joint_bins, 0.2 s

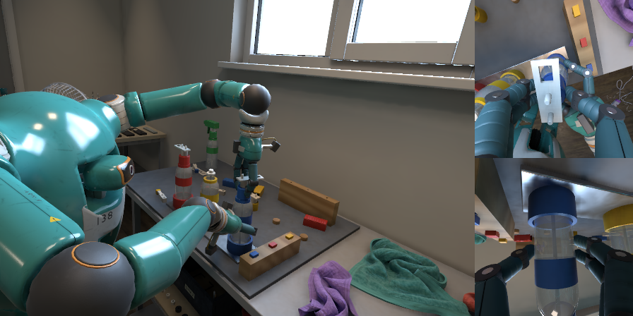R joints 81 49 -81 115 -142 28 136, 462 78 97, 37 76 -53, -90 43 0, 50, tips 0 -33 145, 12 34 146, -12 35 147. L joints 107 48 -75 93 -76 95 0, 466 84 206, -1 4 -100, 37 -93 -4, 26, tips 0 22 145, 12 -21 146, -12 -22 147. Torso joints 473. Base. Camera 469 -603 510, -4 95 -31, 99 7 8

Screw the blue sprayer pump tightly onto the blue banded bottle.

128 128 128 128 128 128 128 72 128 128 128 128 128 128 128 128 128 124 127 135 131 122 132 41 23 128 128 128 128 128 128 128 128 128 128 128 128 128
